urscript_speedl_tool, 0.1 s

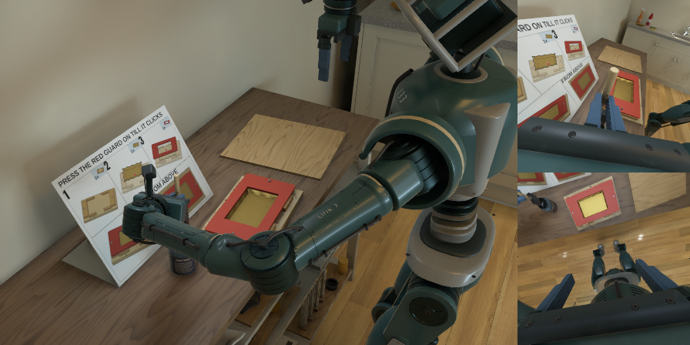R 166 500 1116, 0 100 0, 49 0 87, 110. L -189 778 998, 21 43 88, 97 1 -24, 10. Base. Camera 999, 0 58 82, 100 0 0

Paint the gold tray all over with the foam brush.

speedl(in_tool([0.000, 0.000, 0.000, 0.00, 0.00, 0.00]), a=5) # right
rq_move(0) # right
speedl(in_tool([0.046, 0.069, 0.073, 0.56, -0.01, -0.27]), a=5) # left
rq_move(255) # left
set_base([0.000, 0.000, 0.00])
